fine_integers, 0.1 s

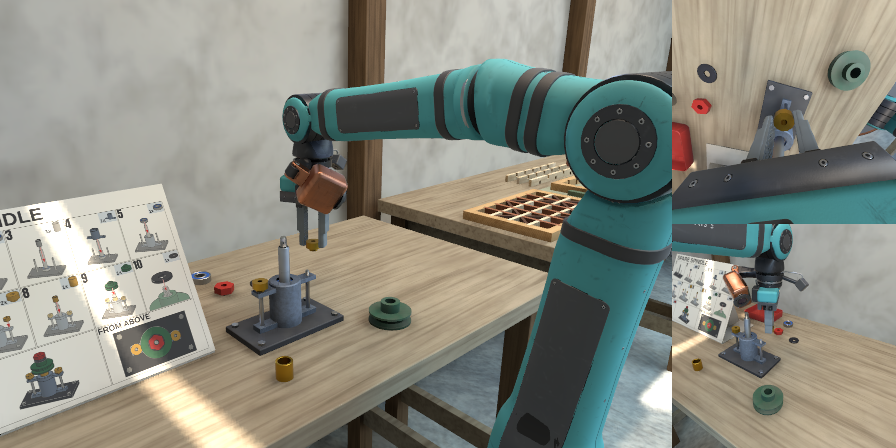R 504 46 149, 0 1 -100, -80 -60 0, 27. Base. Camera -325 541 489, 80 -52 -31, -55 -84 0
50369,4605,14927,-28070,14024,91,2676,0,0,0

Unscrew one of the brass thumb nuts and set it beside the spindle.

54029,-876,14110,-22589,21795,16,46,-5,8,1
